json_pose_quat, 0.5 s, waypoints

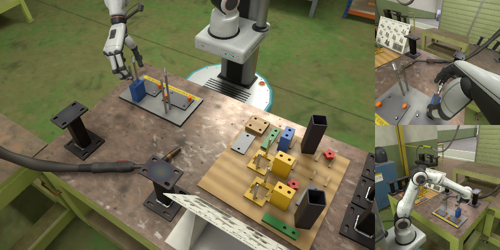R 628 -121 184, -4 40 -91, 99 14 1, 72, tips 21 20 177, 33 113 178, 9 113 178, -14 57 94, -30 55 84. Base. Camera 1315 675 981, -52 -40 -76, -56 82 -5
{"arm": {"position": [0.628, -0.121, 0.184], "rotation": [0.152, -0.641, -0.739, -0.140], "gripper": 0.072, "thumb": [0.021, 0.020, 0.177], "index": [0.033, 0.113, 0.178], "middle": [0.009, 0.113, 0.178], "ring": [-0.014, 0.057, 0.094], "little": [-0.030, 0.055, 0.084]}, "base": [0.000, 0.000, 0.000]}

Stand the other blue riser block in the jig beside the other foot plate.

{"arm": {"position": [0.577, -0.057, 0.247], "rotation": [0.171, -0.501, -0.841, -0.110], "middle": [0.009, 0.114, 0.178], "little": [-0.030, 0.056, 0.084]}}
